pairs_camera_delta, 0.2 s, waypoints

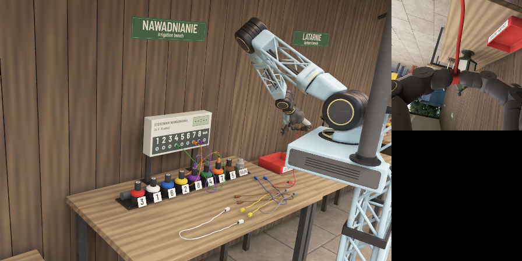R 586 -5 2075, 49 56 67, -78 -6 63, 7, tips 0 -17 157, 30 99 175, 0 13 159, -30 95 176. Camera 868, 8 -96 -28

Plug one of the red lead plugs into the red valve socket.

position x=+3 y=-70 z=-14 rotation rx=-0.9 ry=-4.5 rz=-9.2 grip=-7 thumb thumb_x=+0 thumb_y=+17 thumb_z=-10 index index_x=+0 index_y=+0 index_z=+0 middle middle_x=+0 middle_y=-26 middle_z=-17 ring ring_x=+0 ring_y=+1 ring_z=+0
